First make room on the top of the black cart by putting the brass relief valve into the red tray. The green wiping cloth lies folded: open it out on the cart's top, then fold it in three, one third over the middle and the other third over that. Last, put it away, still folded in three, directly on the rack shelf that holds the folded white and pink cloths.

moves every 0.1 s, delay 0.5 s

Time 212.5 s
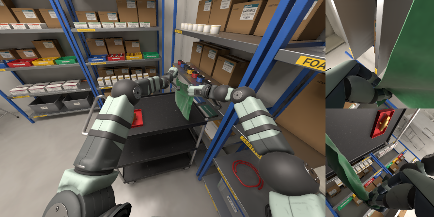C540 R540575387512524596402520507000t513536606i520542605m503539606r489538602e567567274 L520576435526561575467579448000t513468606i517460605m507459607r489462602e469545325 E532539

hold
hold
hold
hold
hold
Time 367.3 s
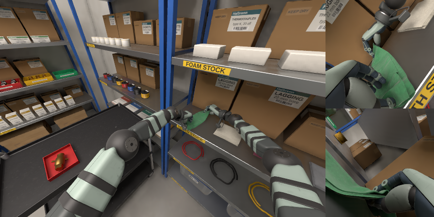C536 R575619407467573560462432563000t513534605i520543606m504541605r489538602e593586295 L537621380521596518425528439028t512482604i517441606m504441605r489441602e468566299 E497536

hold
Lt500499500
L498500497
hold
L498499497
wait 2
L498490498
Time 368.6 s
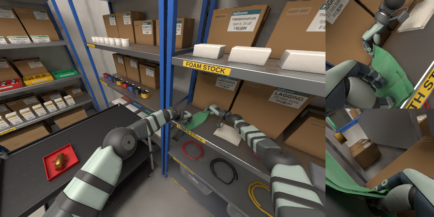C536 R575619407467573560462432563000t513534605i520543606m504541605r489538602e593586295 L537619379521596517425528440026t513480605i517441606m504441605r489441602e467564299 E497536

R507499495500502500500 L474471475498496503500t500506500
R505498495m500494497 L474471474497496503500
R503498496500501500500t501514494i497492497m500499499r500505500 L475472475497496503500
R501497497t500499498i498504500m500509500r499512500 L476474477497497503500
Rt500488500i499513500m500513500r500517500 L481480482498497502500
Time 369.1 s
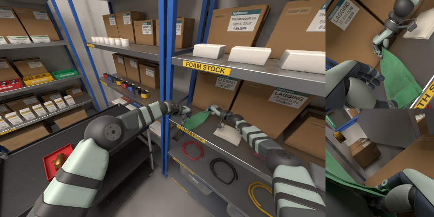C536 R578619406469573561464432563000t513534605i520543606m504541605r489538602e595586294 L530606373518597516427524437047t513490604i517431606m504431605r489430602e458548296 E497536

R499497497t500486500i499516500m500514500r500512500 L486486487498498501500
Ri499513499m500510500r501509500 L493492493
R500497498i499505499r500505500 L497497497
R500497498t500499500m500502500
R501496496i500499500
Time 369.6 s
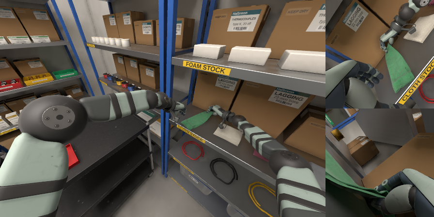C536 R580619406469573561465432564004t513532604i518547606m504549605r489549602e597585293 L518592361513598513430518431052t512493604i517428605m504428605r489428602e447531287 E497536

R503493491
R505489486
R507486482
R508485481
R507485481e516493483
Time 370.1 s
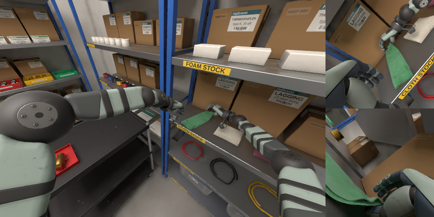C536 R581618405469573561465432564025t512521605i517558605m504558605r489558602e598584292 L516590359512599512430517430052t512493604i517428605m504428605r489428602e446529285 E497536

R505485481t500498500i500502500m500501500r500502500e515494483
R503484479500501500500t500495500i500505500m500505500r500505500e515492480
R500482476499503500500t500491500i500508500m500508500r500508500e516489475
R496480469498506500500t500492500i500508500m500508500r500508500e519490469
R491476464498508500500i500505500
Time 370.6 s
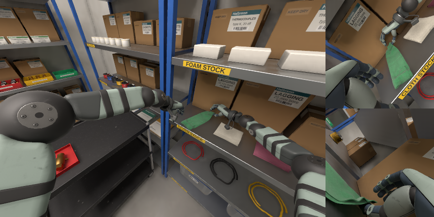C536 R585611397470573561465432564025t512521605i517558605m504558605r489558602e607579283 L516590359512599512430517430052t512493604i517428605m504428605r489428602e446529285 E497536

R487475460498508500500
R483476460497508500500i500499500m500499500r501500500
R479479460495507500500t500497500i500503500m500503500r500503500
R475482459494505499500t500495500i500505500m500505500r500505500
R471484459493504498500
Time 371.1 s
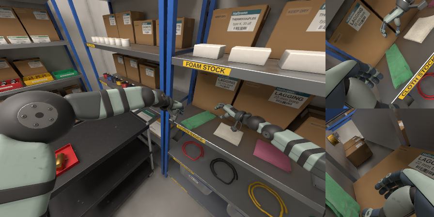C536 R585602383475574562471433568042t512512605i518567605m503567605r489567602e617574267 L516590359512599512430517430052t512493604i517428605m504428605r489428602e446529285 E497536

R468487460492504498500
R469489463492503498500
R473491467492503498500
R480493474494503498500
R486495482496502498500
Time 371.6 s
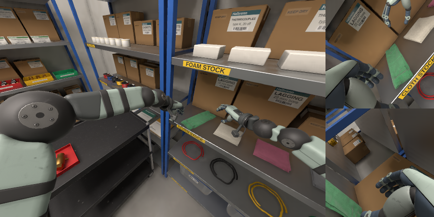C536 R574592362483580558479440577051t512508605i518571605m503571605r489572602e622574253 L516590360512599512430517430052t512493604i517428605m504428605r489428602e446529286 E497536

R492497491
hold
R499499499
hold
hold
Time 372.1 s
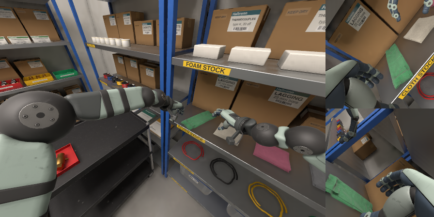C536 R562588346489586550481449584053t512507605i518572605m503572605r489573602e622568255 L516590360512599512430517430052t512493604i517428605m504428605r489428602e446529286 E497536

hold
R498499499 L499498499
L499498500
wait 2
R498499499
hold
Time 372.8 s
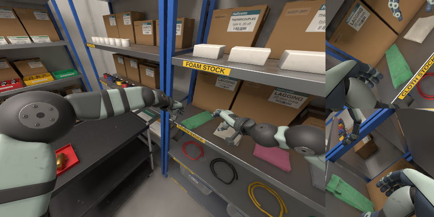C536 R561588346489587549481450584053t512507605i518572605m503572605r489573602e621568255 L516590360512599512430517430052t512493604i517428605m504428605r489428602e446529286 E497536

hold
hold
hold
hold
hold
